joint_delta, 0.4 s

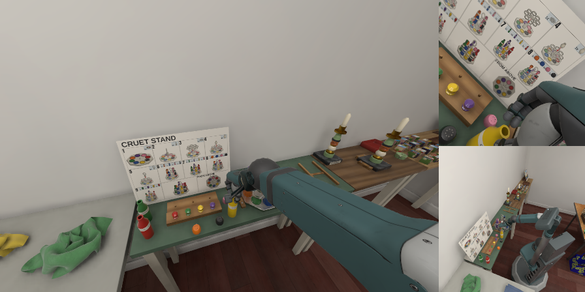R joints -46 -9 121 32 0, 353 329 121, 0 0 -100, 69 72 0, 29, tips 15 25 125, 23 69 126, 7 68 126. Torso joints 399. Base. Camera 19 214 570, 74 38 -55, 46 -89 0

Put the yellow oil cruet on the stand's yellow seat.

R500505511484500498t500504500i500497500m500497500 B500500500
